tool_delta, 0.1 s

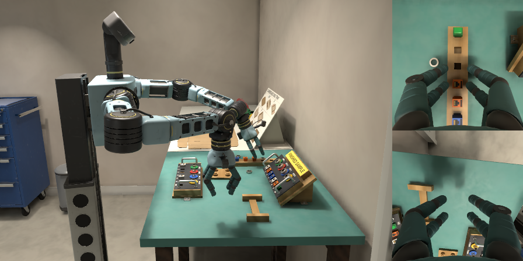R 67 450 964, 0 100 0, -100 0 -8, 38, tips 18 -27 131, 19 27 131, -19 26 131, -19 -26 131. L 269 501 1456, 42 91 -1, -2 0 -100, 33, tips 19 25 131, 19 -24 131, -19 -24 131, -19 24 131. Base. Camera 561, -1 26 97, 100 3 0

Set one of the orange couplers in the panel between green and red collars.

R500500500500500500501t500500500i500501500m500500500r500500500 L494500514501500499500i500500500m500501501r500500500
